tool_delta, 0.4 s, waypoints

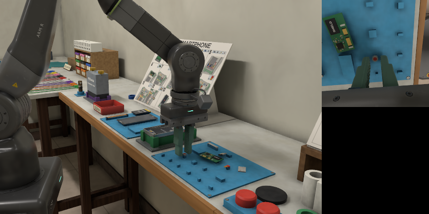R 57 312 727, 0 100 0, -86 0 -52, 17. Camera 333, 0 27 96, 100 0 0

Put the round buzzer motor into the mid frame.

R501500496500500500491
